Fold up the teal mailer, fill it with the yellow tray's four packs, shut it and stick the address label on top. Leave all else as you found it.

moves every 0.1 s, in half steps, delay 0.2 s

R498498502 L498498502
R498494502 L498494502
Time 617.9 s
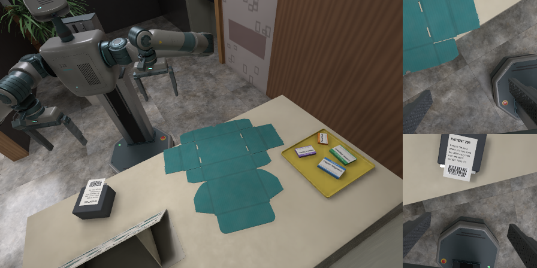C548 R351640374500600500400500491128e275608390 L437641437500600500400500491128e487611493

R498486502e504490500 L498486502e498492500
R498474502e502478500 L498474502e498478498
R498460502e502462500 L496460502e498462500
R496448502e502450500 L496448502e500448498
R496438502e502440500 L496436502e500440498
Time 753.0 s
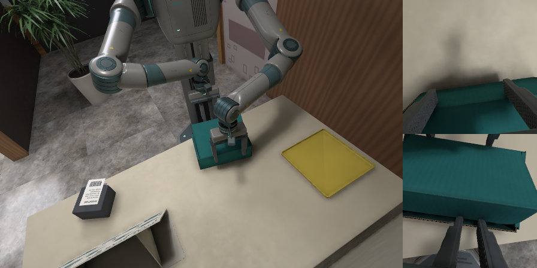C548 R488673417505596474402499478024e412583401 L508684378500600499402500478110e567606439

R499522512534502506500
R499520512522500504500
R499516510
R499512508
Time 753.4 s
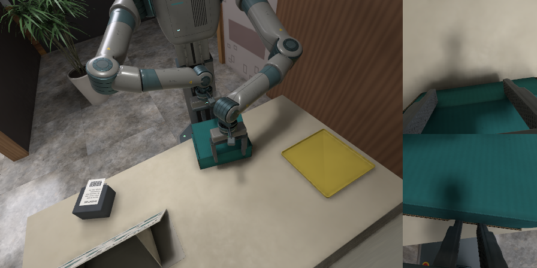C548 R488678419500600499402500479024e409584401 L507684378500600499402500478110e567606439

hold
hold
L500460500500500500460
L504424500500500500460
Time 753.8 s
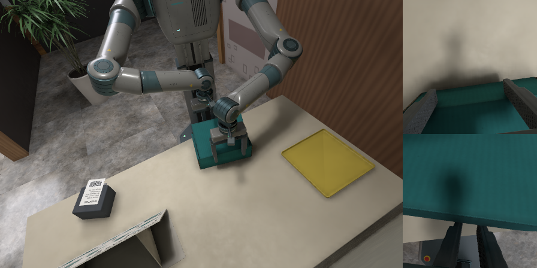C548 R488679419500600500402500479024e409585402 L507684378500600499402500478110e567606439

L517400519500500500460e538452493
L529406544500502500460
L543424575
L551440595502500500500
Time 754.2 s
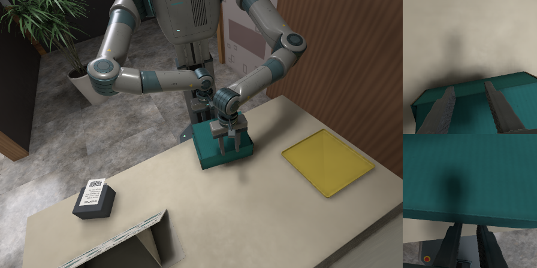C548 R488679419500600500402500479024e409585402 L509673379500600499402500478035e569602438

L542462607
L526486610
L508518592
L500542562
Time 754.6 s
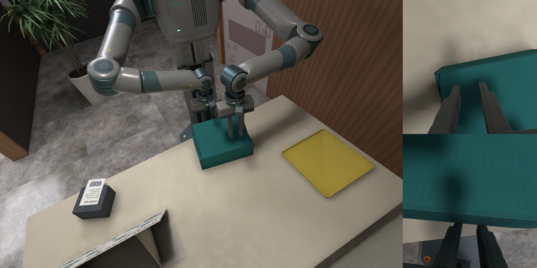C548 R488679419500600500402500479024e409585402 L516663394500600499402500478030e584598443

L496558532
L497568518e495532512
L501562508e493526509
L500550502e492520505
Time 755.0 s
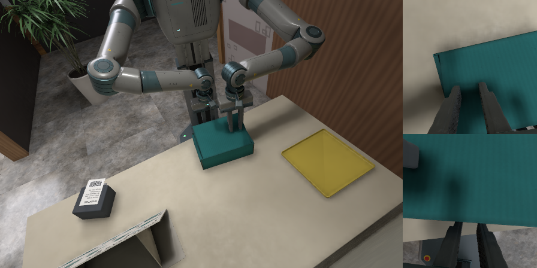C548 R488679420500600500402500478024e409585402 L516671404500600499402500478030e589604449

L500542502
L500538502
L500526500
hold
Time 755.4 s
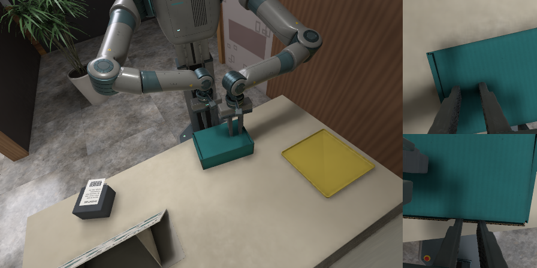C548 R488679420500600500402500479024e409585402 L516678404500600500402500478030e588607450

hold
R488472499500500500506 L500480500
R470444496498498500500e468456494 L498450498
R439432484496490502500e444442496 L489414491
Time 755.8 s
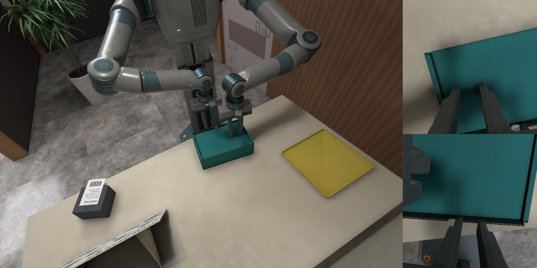C548 R488679420500600500402500479024e409585402 L516679404500600500402500478030e588607450

R408442474492478505500e422440501 L479390483
R383466460491468509500e406452509 L468380478
R370484449487462511500e397458515 L464382474
R366496441487458511500e393462522 L473416480
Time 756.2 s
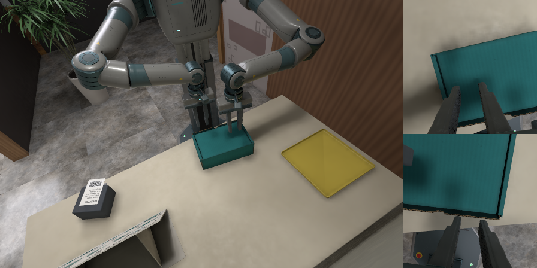C548 R477670416499600497404498472030e401578401 L515666402500600500402500478030e588602447

R363500439485456513500e394466528
R365500439485456513500e392470534
R368498441485456513500e393470540 L500496502
R368498441485458511500e393472548
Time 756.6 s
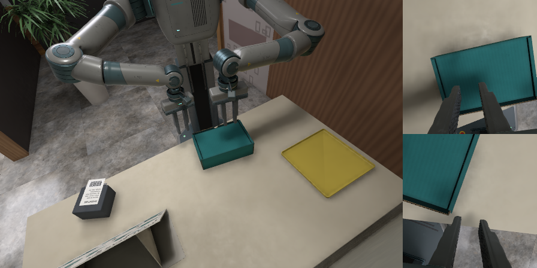C548 R455669407494599489414489450030e383571404 L511653399501600500402500478030e584594442

R368500441487458511500e393472552
R366500441485458513500e396476559 L500498502e498506500
R368502441485456513500 Le498504498
R370498441485456511500e389502580 Le498496498
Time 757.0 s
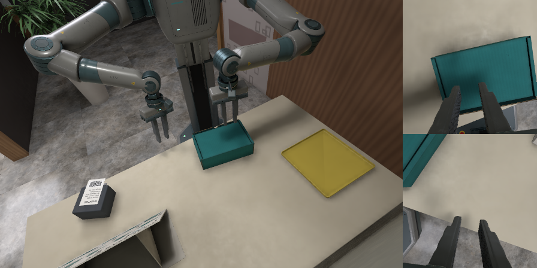C548 R433669396492597479430480432030e364566412 L511653399500600500402500478030e584593442

R370498441485456511500e394506586
R368500443485458511500e394518596
R370498441483456513500e403516597
R370498441485458513500e414512594
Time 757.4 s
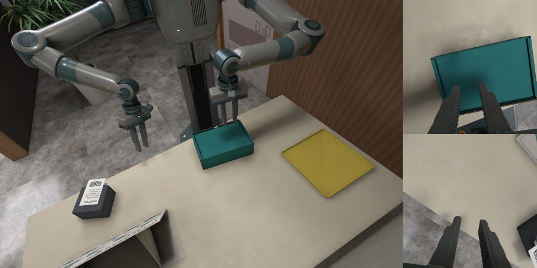C548 R411670386493595469451470418030e346564425 L511653399500600500402500478030e584593441

R372498441485456513500e424514594
R372496441485456511500
R370496441483456511500
R370496441483456511500
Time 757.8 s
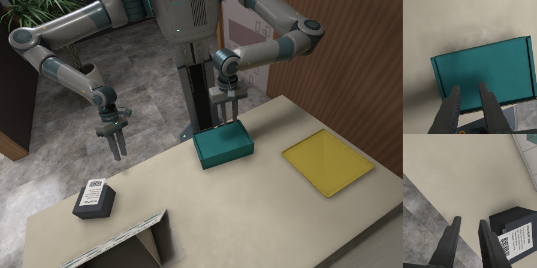C548 R389670376495592460475460412030e330566441 L510653399500600500402500478030e584593441

R378496444485460511500
R413496462489472509500
R454496479492484505500
R488496495
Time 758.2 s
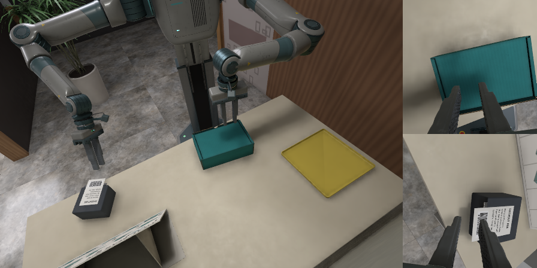C548 R367670366501588452499452412030e321567455 L510653399500600500402500478030e584593441

hold
hold
hold
hold
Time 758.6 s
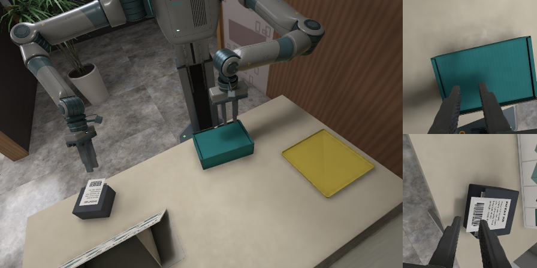C548 R364670364502587450504450414030e320567458 L511653399500600500402500478030e584593442

hold
R504498502
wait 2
R502496504
hold
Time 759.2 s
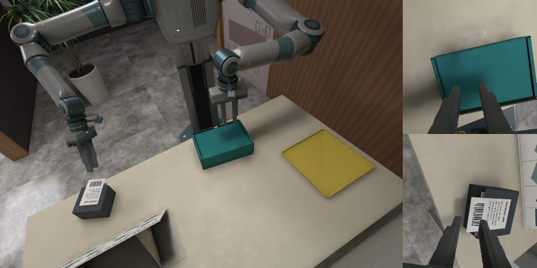C548 R364670364502587450504450414030e320567458 L510653399500600500402500478030e584593441

hold
hold
R502504500486500499500
R502512498470500500500
R502518500460500499500
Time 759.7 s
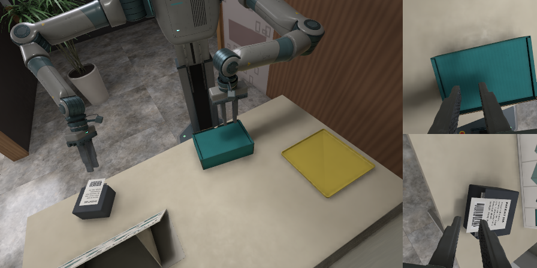C548 R364670365502586450504450414030e320567458 L510653399500600500402500478030e584593441

R502514500456500497500
R502514500456500497500
R502512500456500497500
R504514500454500497500
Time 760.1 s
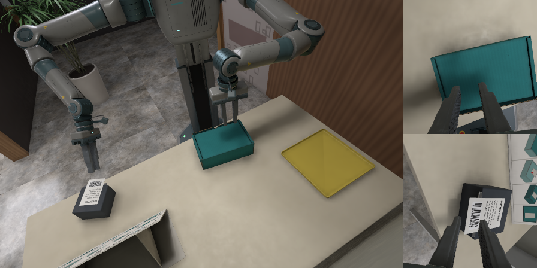C548 R364673364502574433503432426030e318572462 L510653399500600500402500478030e584593441

R504512500452500497500
R504512500450500498500
R504512502450498498500
R506512504450498498500
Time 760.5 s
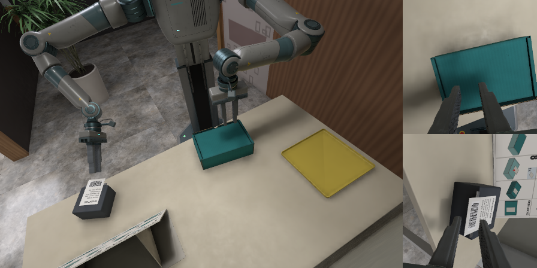C548 R364675364502557418502418443030e319577462 L511653399500600500402500478030e584593442

R504512504450498498500
R506510496454500497500
R506508477462500499500
R507504457472500500500
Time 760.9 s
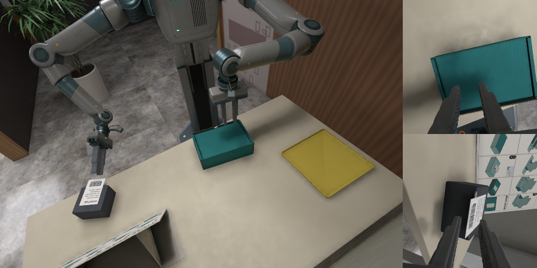C548 R364678363504528404501404472030e324591458 L510653399500600500402500478030e584593441

R504502446480500499500
R502500450
R502498468494500500500
hold
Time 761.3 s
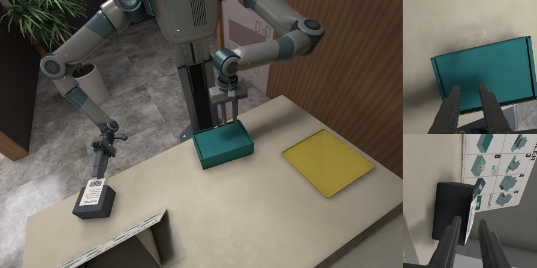C548 R364680358504513401501401487030e328598455 L510653399500600500402500478030e584593441

hold
hold
hold
R502498502500500500470
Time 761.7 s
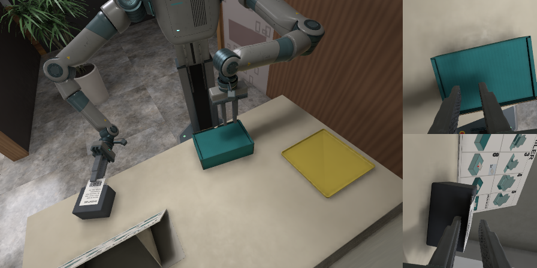C548 R365680354504511401501401489030e330600453 L510653399500600500402500478030e584593441

hold
hold
hold
hold
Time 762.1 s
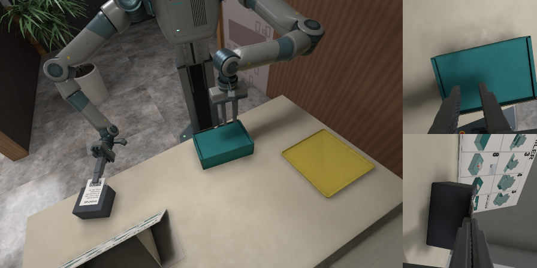C548 R365680353504511401501401489000e330600453 L510653399500600500402500478030e584593441

R500490506
R501480512
R501466520498500500500
R500456528496500500500
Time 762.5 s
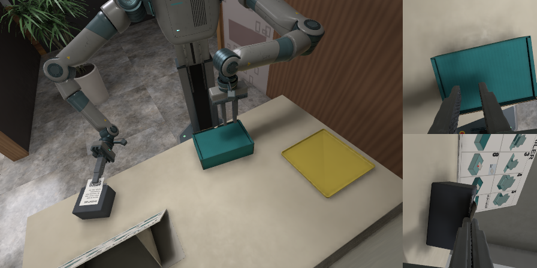C548 R365679353504511401500401489000e330599453 L510653399500600500402500478030e584593441

R500450530492500501500
R500450530490500499500e485480513
R502462522e492486505
R501476514
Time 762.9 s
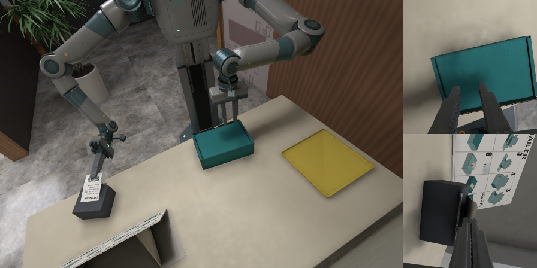C548 R364673358504509400501400491000e326596456 L510653399500600500402500478030e584593441

hold
R502496504498500500500
hold
hold
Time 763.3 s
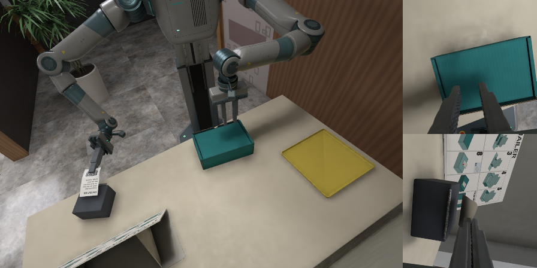C548 R364669360504506400500400494000e326594457 L511653399500600500402500478030e584593441

hold
R545494517500496500500
R590494532500492500500
R627492545498490500500
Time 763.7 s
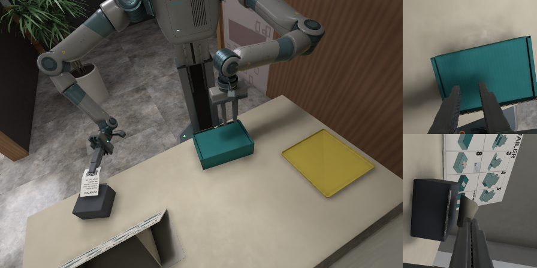C548 R364669360504505400500400495000e326594457 L510653399500600500402500478030e584593441

R638492548498488500500e528534476
R638490550498488500500e532536472
R638492550498488500500e536538469
R638492550498488500500e540544469
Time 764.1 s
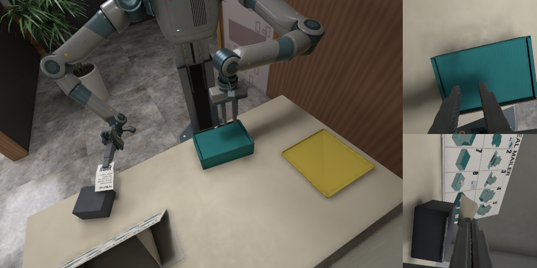C548 R381669365509505401500400495000e328598455 L511653399500600500402500478030e584593442

R638492548498488500500e546546467
R638490550498488500500e550550466
R638492550498488500500e556552466
R638492550500488500500e560554468
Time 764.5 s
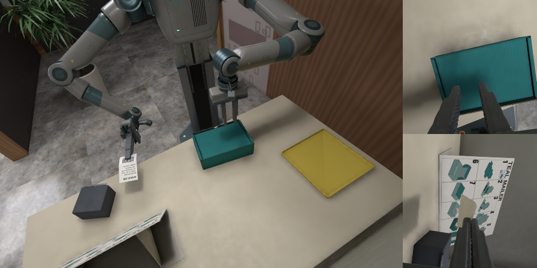C548 R404668373515505401501400495000e334605450 L510653399500600500402500478030e584593441

R640492550500488500500e566556467
R638492550500488500500e572558469
R638492550500488500500e580560468
R638492548500490500500e586562470
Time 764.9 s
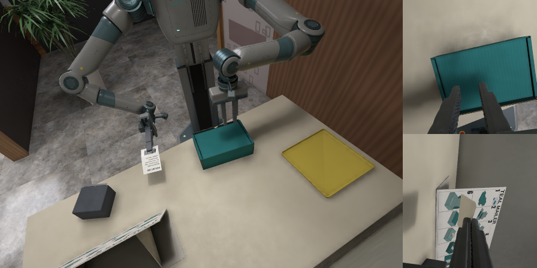C548 R427667381522505402501400495000e344614445 L511653399500600500402500478030e584593441

R638494548502492500500e594562471
R638496548e602564475
R636496549506498502500e611564478
R636496549506498502500e617562482
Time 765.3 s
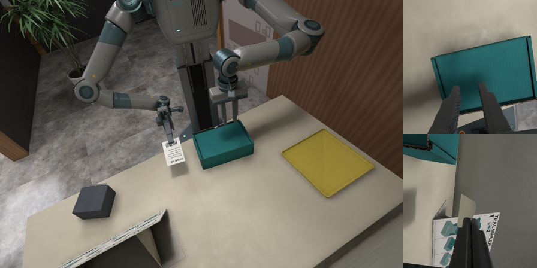C548 R450666389527505404501400495000e358624440 L510653399500600500402500478030e584593441

R636496547508500503500e621558487 L500500502
R636498547e628556493 L494510494500498502500
R634498547508500501500e630552499 L487522485500496502500
R628506547510500503500e627546503 L482532479500494500500
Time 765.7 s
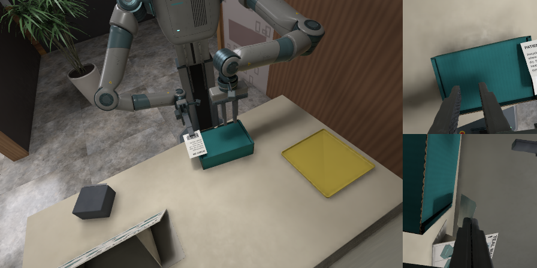C548 R475666397528509404503400491000e382637436 L511653399500600500402500478030e583593441

R615512544512498503500e615538508 L480534475
R581526534510498503500 L478534475498494500500
R540536525 L478536475498494500500
R509542519504500502500 L478536475498494500500
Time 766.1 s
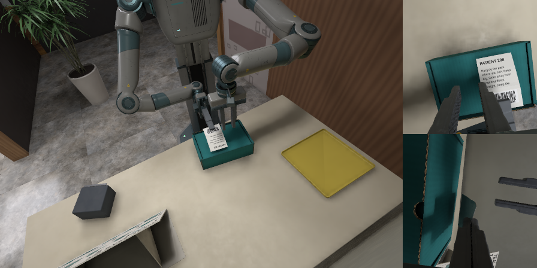C548 R496667404528515405504401486000e402644438 L508658395500600500403500476030e579596440

R497540516 L478532477500494500500
R495528512 L485522483
hold
hold
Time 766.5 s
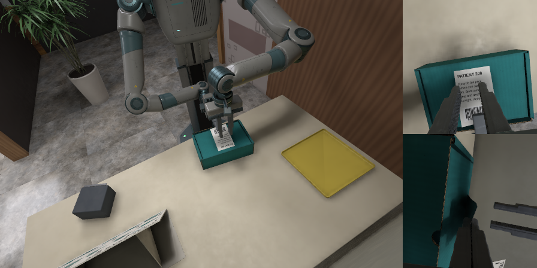C548 R499674407527517405505402483000e403647441 L504664391500600500404500472030e574599439

hold
hold
hold
hold
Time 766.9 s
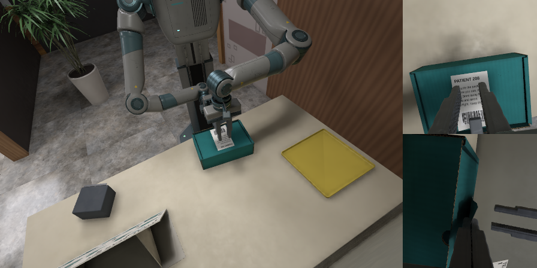C548 R499675408528517406505402483000e403647441 L504665390500600500404500472030e574599439

R498498500
hold
R498498500
hold
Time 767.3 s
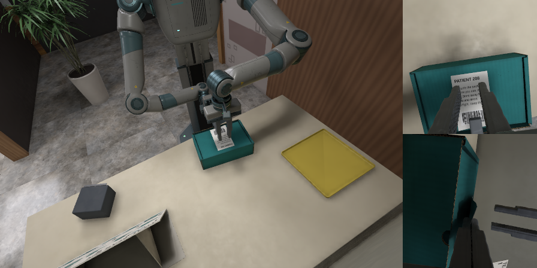C548 R499675408528518406505402483000e403647441 L504665390500600500404500472030e574599439

hold
L500520502
L500544502
L500564504
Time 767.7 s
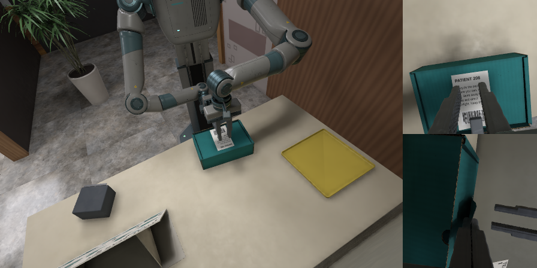C548 R498675408528518406505402483000e403647441 L504665390500600500404500472030e574599439

L500566502
L498556502
L498542502
L498522502
